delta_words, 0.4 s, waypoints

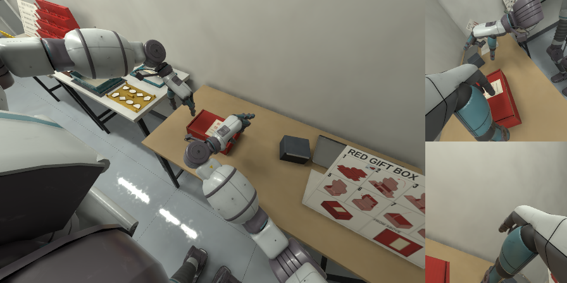R 125 523 433, 60 66 45, 52 -75 41, 80, tips 21 -11 153, 21 126 154, 9 54 92. L -138 530 557, -1 100 -1, -91 0 42, 54, tips 21 -7 153, 21 -109 155, 9 -54 93. Base. Camera 720, 0 82 58, 100 0 0

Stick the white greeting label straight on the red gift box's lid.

R right 14 up 8 away 2 tipaway 0 open 4t500497499i500503499m500500499 L left 48 up 24 away 22 tipaway 1 ccw 2 tipright 1 open 24t500518500i500482499m500500499 B500500500
